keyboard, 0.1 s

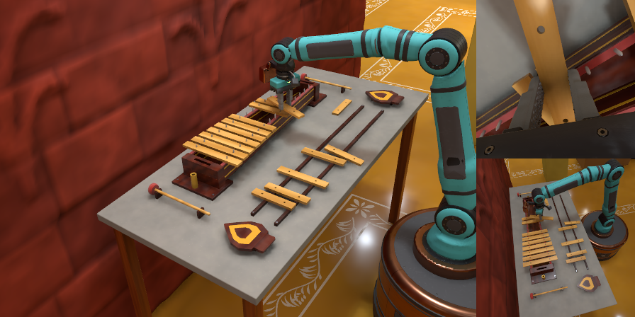R 135 902 1689, 0 100 0, -83 0 -55, 29. Base. Camera 1800, -3 56 83, 100 5 0

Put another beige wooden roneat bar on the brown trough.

> a21 f1 s3 q4 x29
